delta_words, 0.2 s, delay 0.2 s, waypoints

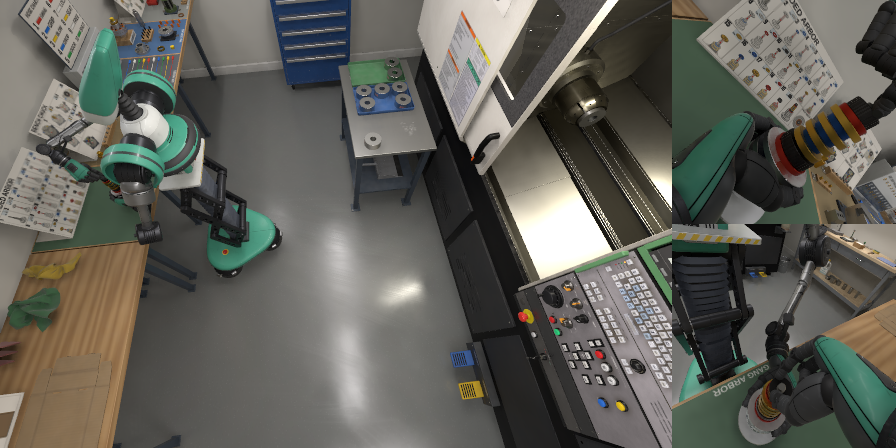R -1202 1149 819, 25 94 23, 67 0 -74, 5, tips 17 33 123, 21 63 124, 7 44 64, -10 41 57, -22 41 52. L -1205 1275 831, -43 3 90, 90 -8 43, 62, tips 14 -12 124, 20 -88 126, 4 -89 125, -12 -91 121, -28 -91 108. Base. Camera 1361, -2 90 43, 100 2 0

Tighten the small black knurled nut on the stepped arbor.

R down 4 cw 19 close 5t501518493i499481492m500501499r500500500l500500500 L left 1 tipaway 0 close 15t505466493i499517500m499507499r498506501l503500500 B500500500
